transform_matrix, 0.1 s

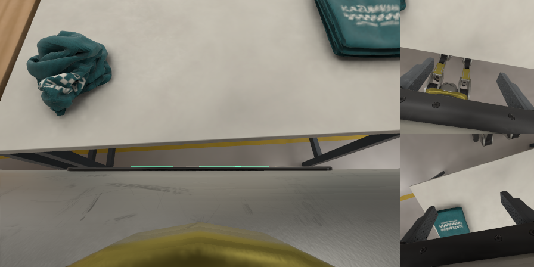R 269 -340 1321, 0 0 -100, 0 100 0, 110. L 401 -50 1224, 0 0 -100, 0 -100 0, 110. Base. Head 0 69. Camera 96 0 1273, 36 0 -93, 0 -100 0
right matrix: -1.000 0.000 0.001 0.269 0.000 1.000 -0.002 -0.340 -0.001 -0.002 -1.000 1.321; gripper: 0.110
left matrix: 1.000 0.001 0.001 0.401 0.001 -1.000 -0.001 -0.050 0.001 0.001 -1.000 1.224; gripper: 0.110
base: 0.000 0.000 0.000
head: -0.002 1.198

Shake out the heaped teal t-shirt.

right matrix: -1.000 0.000 0.000 0.269 0.000 1.000 -0.002 -0.340 0.000 -0.002 -1.000 1.340
left matrix: 1.000 0.001 0.000 0.401 0.001 -1.000 0.000 -0.050 0.000 0.000 -1.000 1.243
head: -0.005 1.196
